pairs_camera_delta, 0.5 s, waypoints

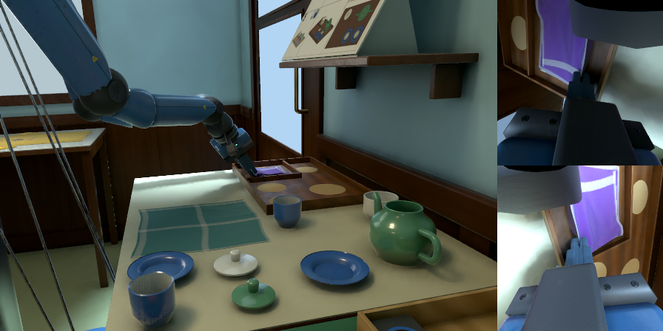R 8 13 1150, 50 72 48, 80 -59 5, 2. L -14 -6 1239, 58 80 14, -81 59 -5, 2. Base. Camera 1088, -3 -97 -24

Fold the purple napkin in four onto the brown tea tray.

R: position x=+0 y=+1 z=+0 rotation rx=-0.1 ry=+0.1 rz=+0.1 grip=+16 | L: position x=+0 y=+1 z=+0 rotation rx=+0.1 ry=+0.0 rz=+0.1 grip=+13 | base forward=+0 left=+0 turn_left=+0.0
